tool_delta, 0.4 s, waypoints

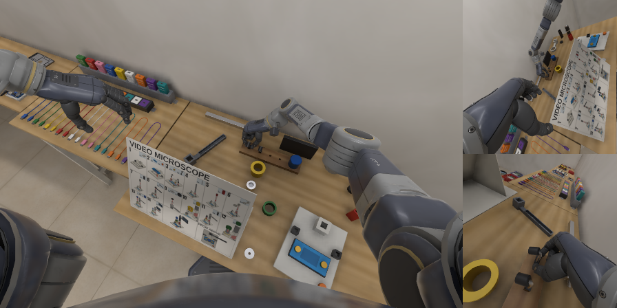R 77 737 460, -11 96 -26, -92 0 40, 0, tips 15 35 124, 16 56 124, 7 44 69, -10 40 62, -20 39 56. L -290 381 300, 0 100 0, -93 0 -36, 70, tips 15 -5 125, 21 -89 126, 4 -89 125, -12 -90 122, -27 -89 109. Base. Head 0 60. Camera 773, 0 87 49, 100 0 0

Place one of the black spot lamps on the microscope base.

R505500485501499499499t501515495i502487495m500500496r500500496l500500498 L500499500501500500501t500500500i500501500m500500500r500500500l500500500 B500500500 E500500
